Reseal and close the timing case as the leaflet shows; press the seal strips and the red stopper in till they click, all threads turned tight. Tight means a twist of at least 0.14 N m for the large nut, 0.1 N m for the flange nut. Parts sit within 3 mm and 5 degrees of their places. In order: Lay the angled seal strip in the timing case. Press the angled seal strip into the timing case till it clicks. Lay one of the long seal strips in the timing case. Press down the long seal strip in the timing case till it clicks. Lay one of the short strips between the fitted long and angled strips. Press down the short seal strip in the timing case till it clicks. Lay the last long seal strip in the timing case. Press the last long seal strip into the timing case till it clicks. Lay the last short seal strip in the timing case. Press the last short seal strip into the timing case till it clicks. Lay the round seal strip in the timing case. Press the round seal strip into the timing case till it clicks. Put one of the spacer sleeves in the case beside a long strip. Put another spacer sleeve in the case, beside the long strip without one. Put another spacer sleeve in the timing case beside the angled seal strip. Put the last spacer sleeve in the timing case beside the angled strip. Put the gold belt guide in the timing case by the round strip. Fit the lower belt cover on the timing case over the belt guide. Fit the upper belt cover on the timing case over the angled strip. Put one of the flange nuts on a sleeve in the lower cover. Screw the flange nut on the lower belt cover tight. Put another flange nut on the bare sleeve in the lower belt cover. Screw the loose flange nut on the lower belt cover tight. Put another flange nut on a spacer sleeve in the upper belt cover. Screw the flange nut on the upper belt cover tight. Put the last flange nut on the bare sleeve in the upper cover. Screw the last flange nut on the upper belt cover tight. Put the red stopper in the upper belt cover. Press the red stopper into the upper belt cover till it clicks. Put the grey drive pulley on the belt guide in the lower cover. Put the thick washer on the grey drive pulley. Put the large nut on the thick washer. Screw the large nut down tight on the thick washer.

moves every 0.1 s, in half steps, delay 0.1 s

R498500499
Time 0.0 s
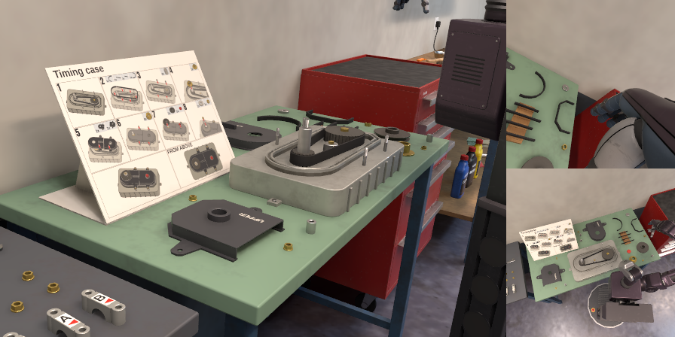C519 R609516645500600500440500580081t513490603i518589604m503590605r489590602l476588586e690478616

hold
Ri501500500r500491501l500498501
Rm501500500r500464495l502480506
Ri502500500m502500500r502447472l505455497
Rr502458456l506449473
Rr502482464l503470461
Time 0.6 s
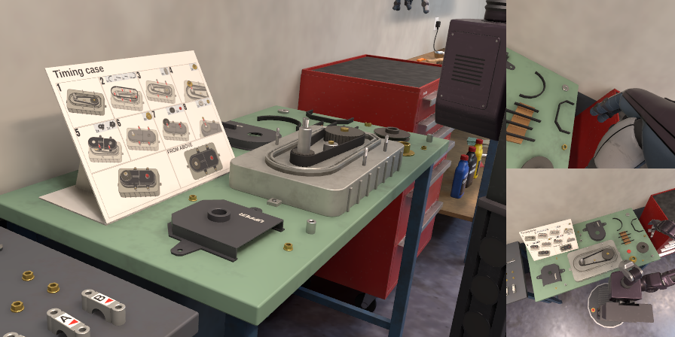C519 R609516645500600500440500580081t513490603i519589604m504590605r490551595l479564591e690478616

Rl501491470
Rl500500489
Rr500501496l501500496
hold
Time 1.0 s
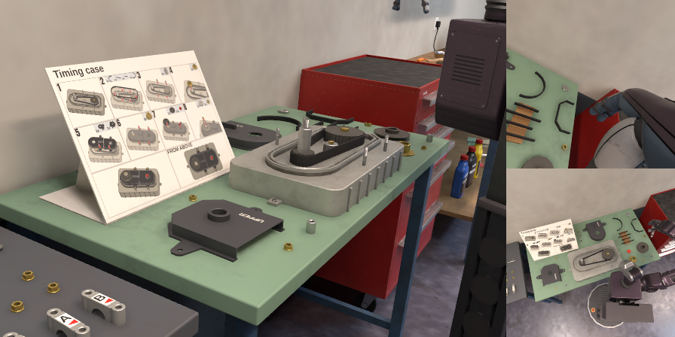C519 R609516645500600500440500580081t513489603i520589604m505590605r491533559l482532553e690478616

Rr500500498
Re503494503
hold
Re503484505
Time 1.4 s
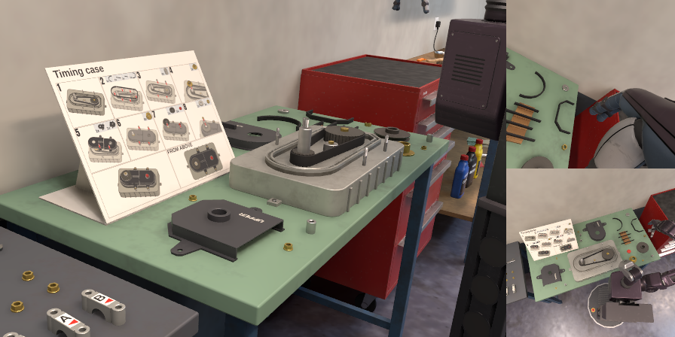C519 R609516645500600500440500580081t513489603i520589604m505590605r492534556l482532551e690478616

R497502497e503482505
Re504476508
Re504478508
R498502499e504476508
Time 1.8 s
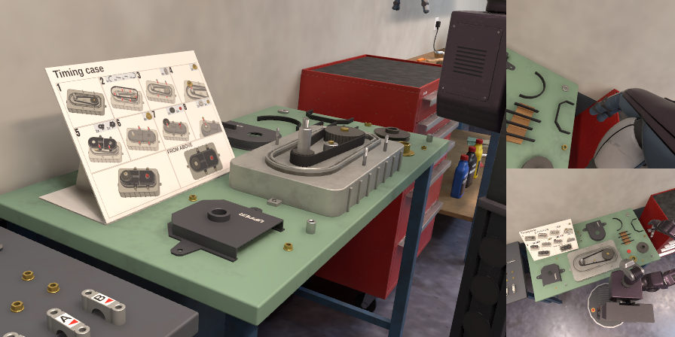C519 R609516645500600500440500580081t513489603i520589604m505590605r492533556l482532551e690475617

Re504472508
Re504468511
Re503466513
Re501466514
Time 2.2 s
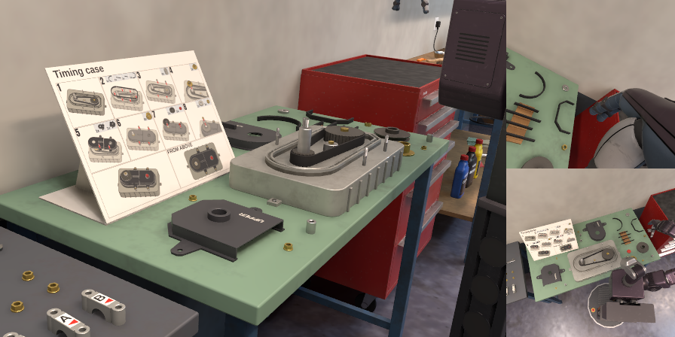C519 R609516645500600500440500580081t513489603i520589604m505590605r492533556l482532551e691469619

Re500464513
Re498464514
Re497464513
Re496464515
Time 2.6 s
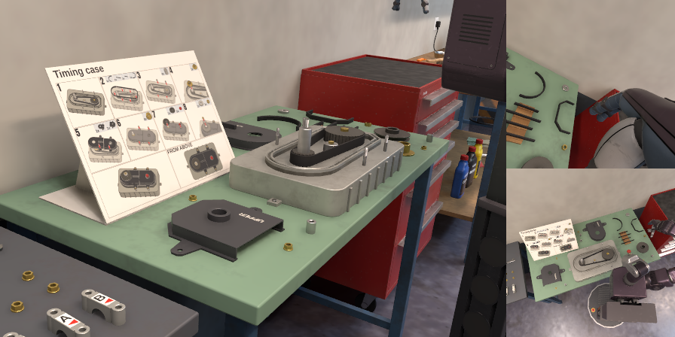C519 R609516645500600500440500580081t513489603i520589604m505590605r492533556l482532551e690462621

Re496464515
Re494464516
Re494466516
Re493468518
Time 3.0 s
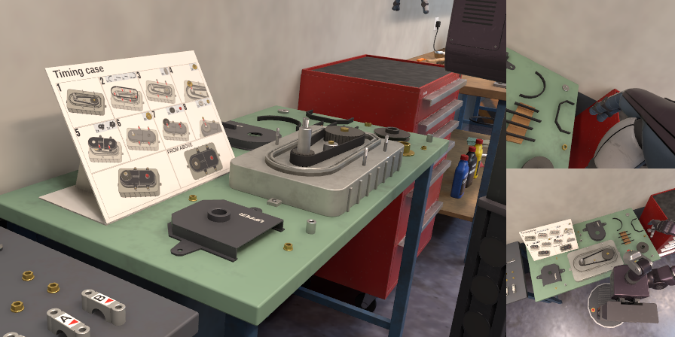C519 R609516645500600500440500580081t513489603i520589604m505590605r492533556l482532551e689455624

Re493468518
Re492468519
Re491470521
Re491470521
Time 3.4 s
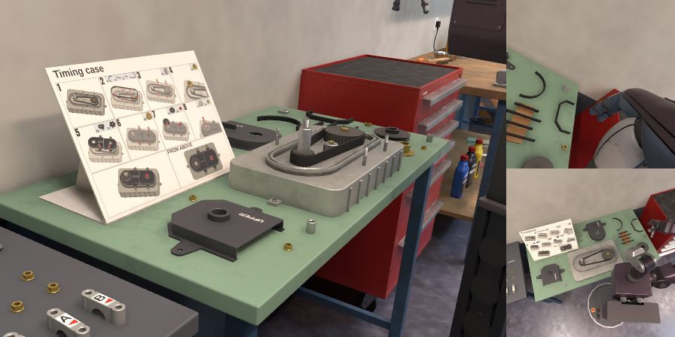C519 R609516645500600500440500580081t513489603i520589604m505590605r492533556l482532551e687449627

Re491472521
R500498497e492476519
Re494482516
Re494488513
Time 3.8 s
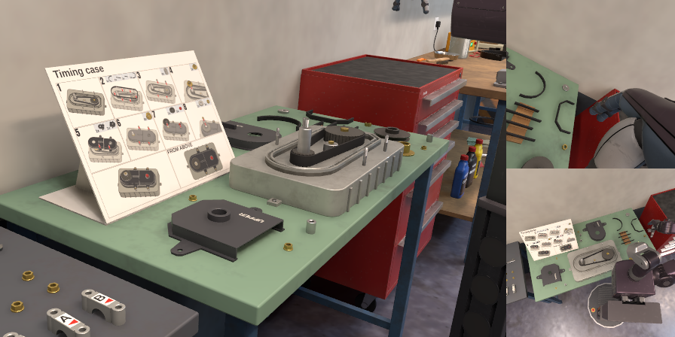C519 R609516645500600500440500580081t513489603i520589604m505590605r492533556l482532551e685443631

hold
R497498497e496492507
Re498494506
hold
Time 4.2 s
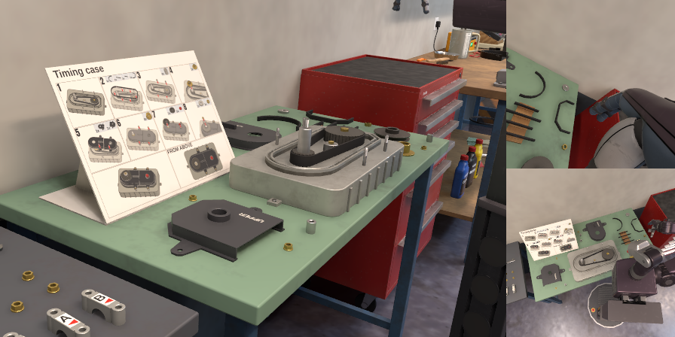C519 R609516645500600500440500580081t513489603i520589604m505590605r492533556l482532551e684442633

hold
hold
hold
R502498501500502500500
R508496509500508500500
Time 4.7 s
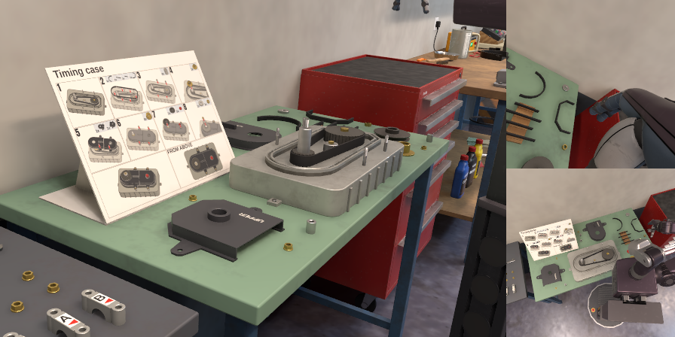C519 R609516645500600500440500580081t513489603i520589604m505590605r492533556l482532551e683441634

R518496523500514503500e519502493
R530496536500522503500e527502489
R543498546501528506500e536506485
R553498552501536506500e543510483
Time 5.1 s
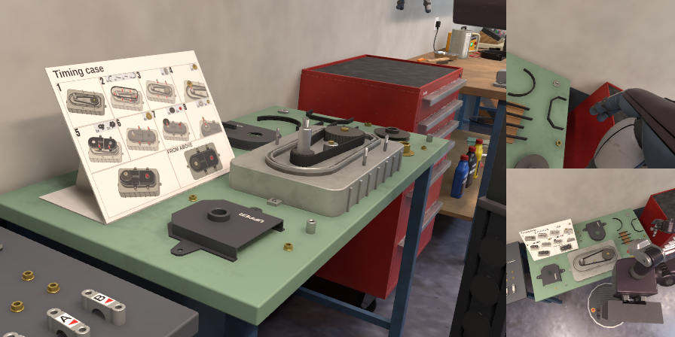C519 R613515650498600500448499586081t513489603i520589604m505590605r492533556l482532551e686441633

R565500559498542509500e551516480
R577502561497548510500e556520476
R588510563495552512500e561528473
R596518559494556513500e561536473
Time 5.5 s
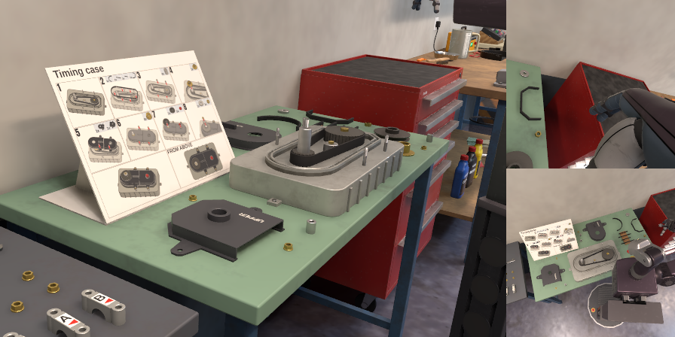C519 R626516662492600499474499597081t513489603i520589604m505590605r492533556l482532551e695444629

R602530556491558514500e560544475
R605542549489562517500e560554475
R603558539486562517500e555564478
R595574527483560517500e549572481
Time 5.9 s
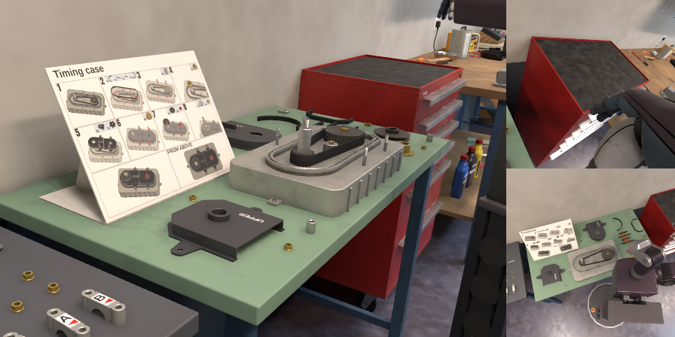C519 R645522672481598498512505599081t513489603i520589604m505590605r492533556l482532551e707452624

R584588515479558516500e539580488
R567602504477554515500e532590493
R549612494474550512500e516592503
R528620485473546511500e505592509
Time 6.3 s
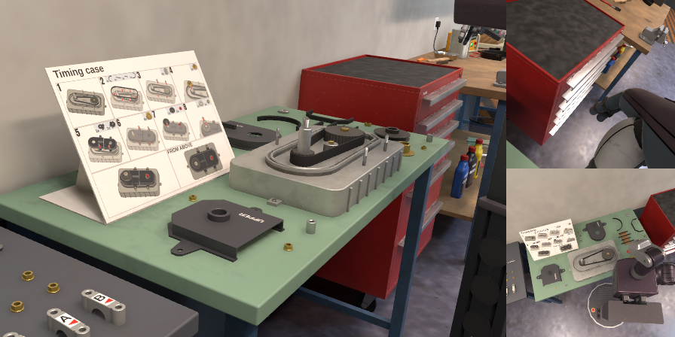C519 R659539675468595494545521587081t513489603i520589604m505590605r492533556l482532551e715466621

R509622479472540508500
R492618475475532505500e482588522
R479614472476526501500e467580530
R466604472478522495500e458566535
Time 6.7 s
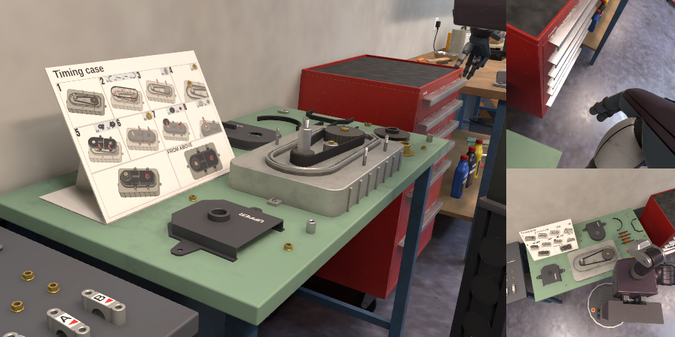C519 R661561671461591486562538568081t513489603i520589604m505590605r492533556l482532551e714483624

R460592477482516490500e447554542
R459580481486510486500e440544544
R462566489491506482500e434534544
R466552497497504482500e433520543
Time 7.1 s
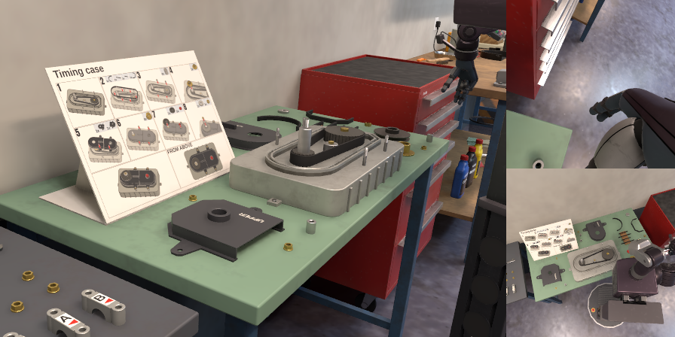C519 R654578667464591479571541557081t513489603i520589604m505590605r492533556l482532551e705494631

R472538508502502478500e435508540
R480524517506500477500e434500539
R485510527509500476500e437492536
R493500533512500476500e443484531
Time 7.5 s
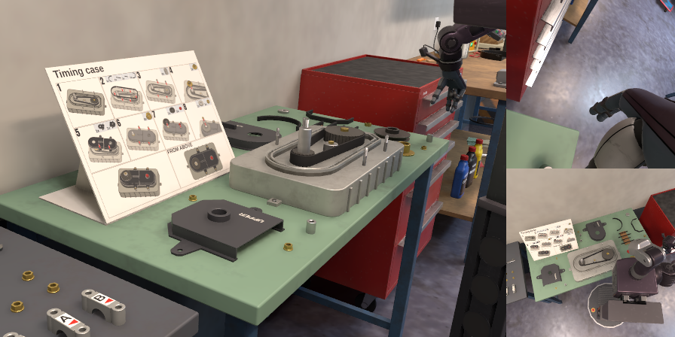C519 R650585669477595481577530557081t513489603i520589604m505590605r492533556l482532551e692497639

R496492539515498479500e444478529
R502484541517498480500e451478524
R502478541517500480500e458474519
R505476538517500483500e464480515
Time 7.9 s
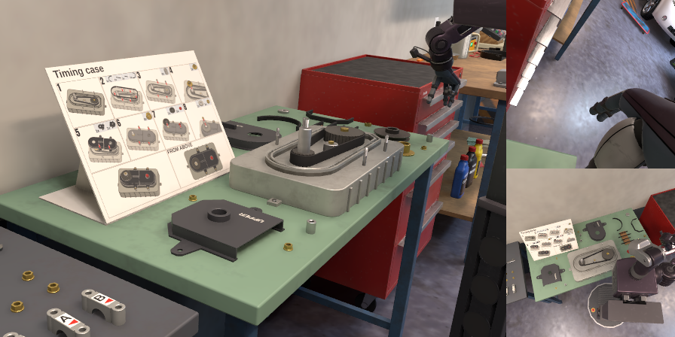C519 R650584677490599490579514559081t513489603i520589604m505590605r492533556l482532551e682493644

R503478534514500486500e470484511
R504480527510500491500e481484507
R503484518508500494500e488488505
R502490510e492492504
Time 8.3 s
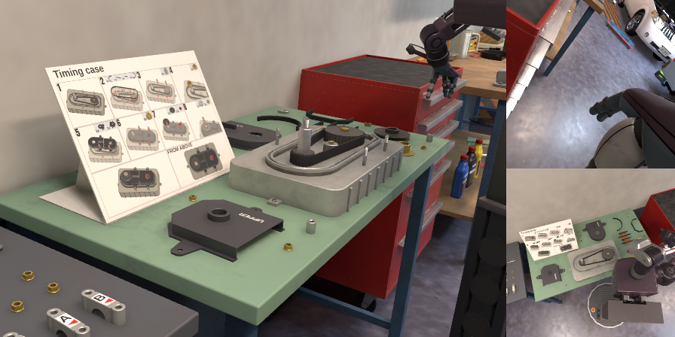C519 R651580684498600498580502560081t513489603i520589604m505590605r492533556l482532551e676490647

R500494503503500497500
hold
hold
hold
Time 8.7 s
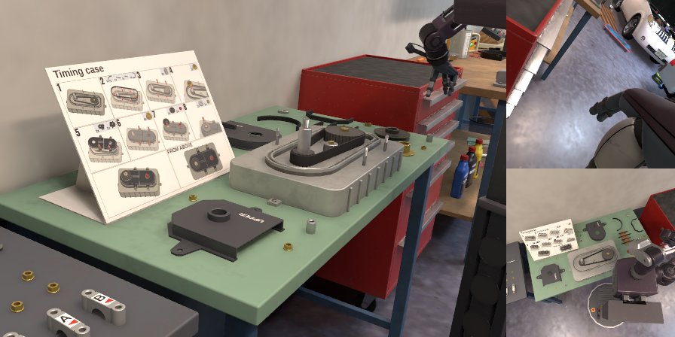C519 R651579685500600500580500560081t513489603i520589604m505590605r492533556l482532551e675488647

hold
R498500496
R498498493
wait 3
B501500502
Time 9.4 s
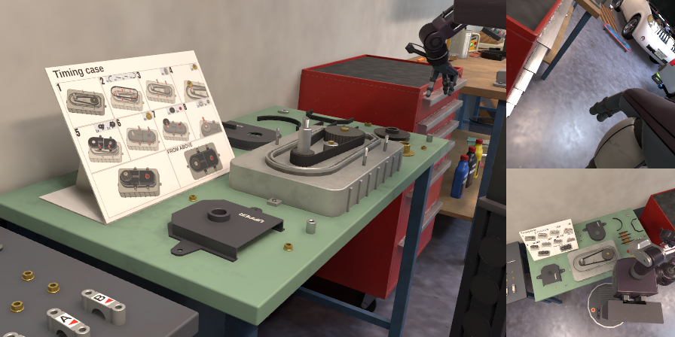C519 R651579684500600500580500560081t513489603i520589604m505590605r492533556l482532551e675488647

B507501511
B517502527
B528504544
B536505559
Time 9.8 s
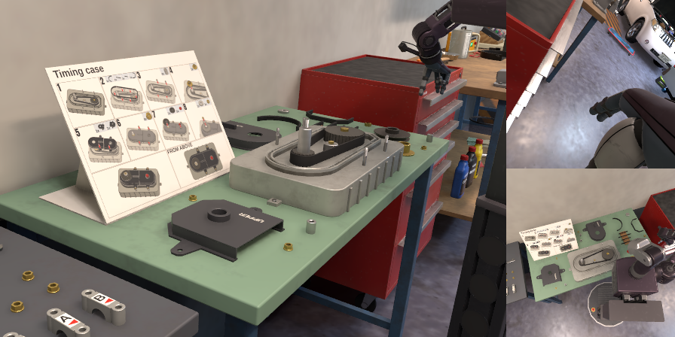C519 R642579687499600500577500564081t513489603i520589604m505590605r492533556l482532551e669488650

B542507568
B544507572
B544507571
B540506566
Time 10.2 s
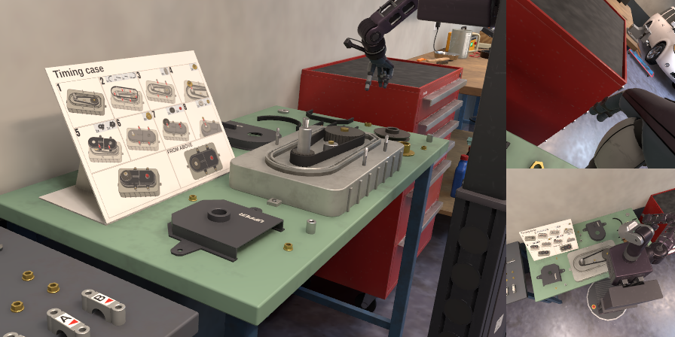C519 R598579698500600500563500577081t513489603i520589604m505590605r492533556l482532551e636488666

B534505555
B525504541
B515502524
hold
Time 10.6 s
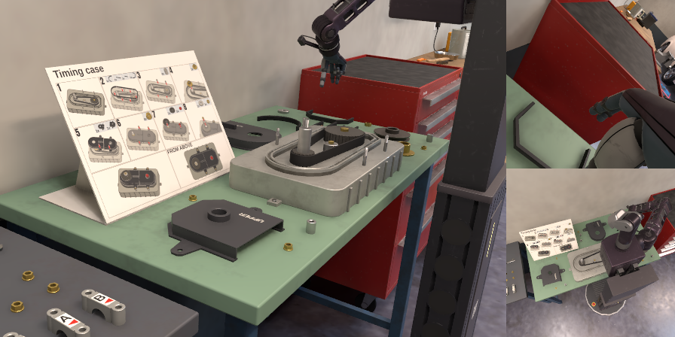C519 R565580700501600500552500586081t513489603i520589604m505590605r492533556l482532551e604488674

hold
hold
hold
hold
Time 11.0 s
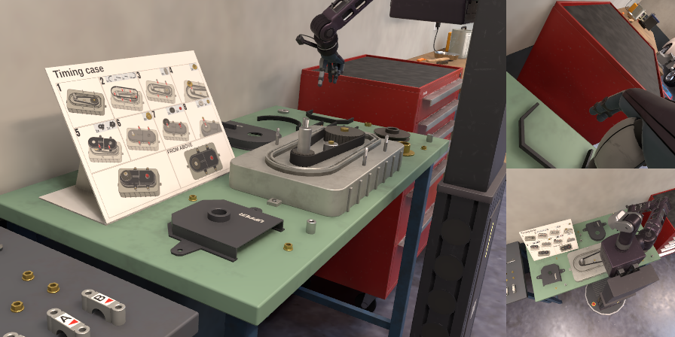C519 R565579700500600500551500586081t513489603i520589604m505590605r492533556l482532551e601488675

hold
hold
hold
hold
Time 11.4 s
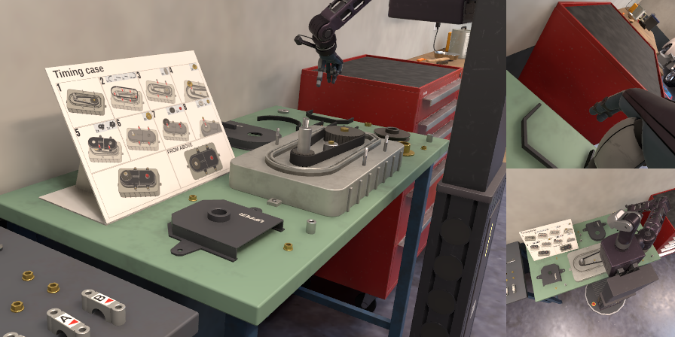C519 R564579700500600500551500586081t513489603i520589604m505590605r492533556l482532551e601488674

R503526500t500510501i500487501m500489500
R503554500t500512501i500485501m500488500
R504586501t500514501i500488500m500488500e482566485
R506596502t500512500i500489500m500488500e487582478
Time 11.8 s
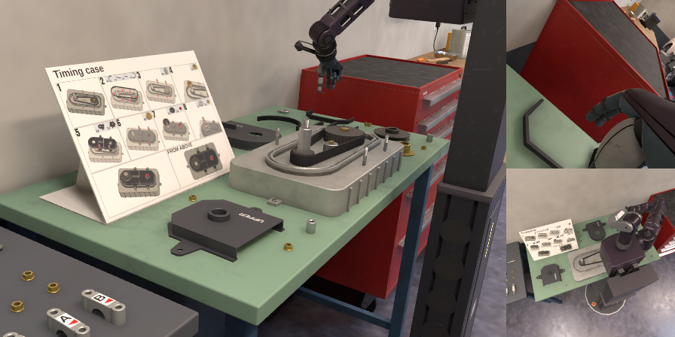C519 R565586700500600500551500586065t513500605i520576605m505579605r492533556l482532551e599491674

R507590501t500512500i500488500m500488500
R506570499t500512500i500488500m500488500
R501538498t500511500i500488500m500488500
Rt500510500i500494500m500490500
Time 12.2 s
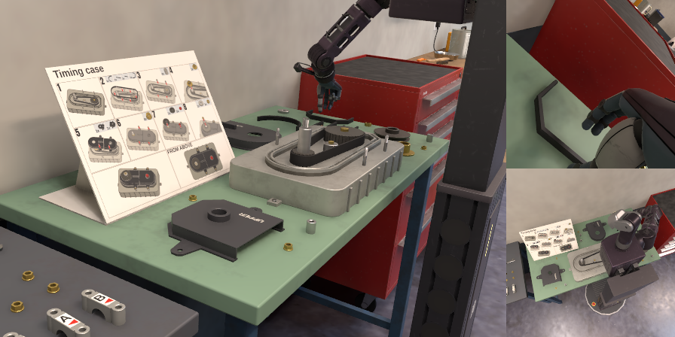C519 R566601701500600500551500586036t513514605i520562606m505564605r492533556l482532551e596505670

Rt500503500i500496500m500495500
R501498498t500504500m500497500
Rt500504499i500496499m500497499r500500499l500500499
Rt501514496i499492498m500492497r500500498l500500498
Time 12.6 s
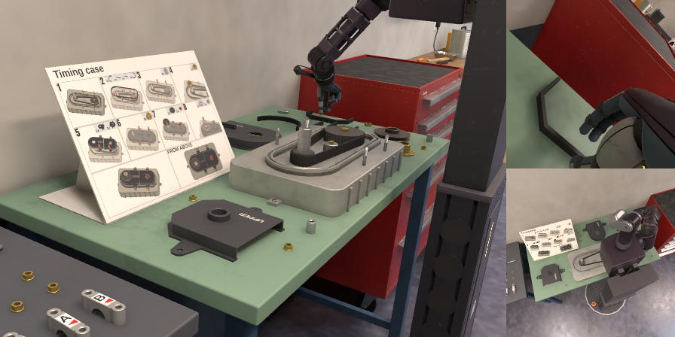C519 R566602701500600500551500586023t513521605i520556606m505557605r492533556l482532551e595506669

R500500497t500501500i500501500m500499500r500501500l500501500
R500512497i500503501m500502501r500500501
R498526499r500500501l500500501
R500532497
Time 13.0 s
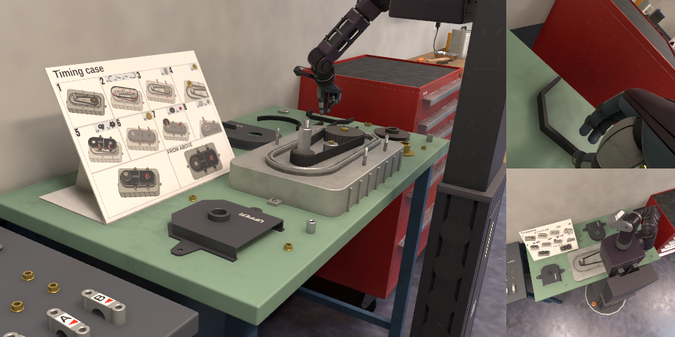C519 R566604701500600500551500586018t513525604i520555605m505555605r492534556l482533550e595507669

R500526497
R500514497
R500504500502502501500
hold
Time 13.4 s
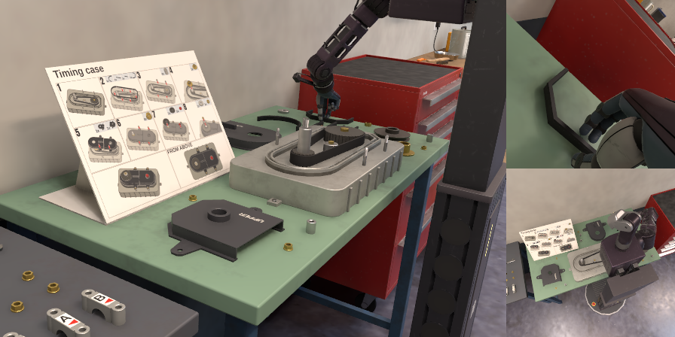C519 R566608701500600500551500586020t513523605i520555606m505555605r492534556l482533550e593511666

hold
hold
Rt500506500i500494500m500495500
R500500497
Ri500494500m500495500
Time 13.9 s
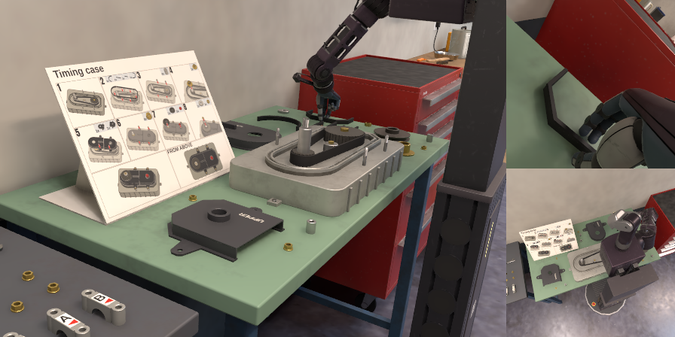C519 R566608701500600500552500585014t513526605i520552606m505553605r492534556l482533550e593511666

Rt500505500i500494500m500495500
Rt500505500i500494500m500495500
Rt500505500i500493499m500495500
Rt500501500i500498499m500495500
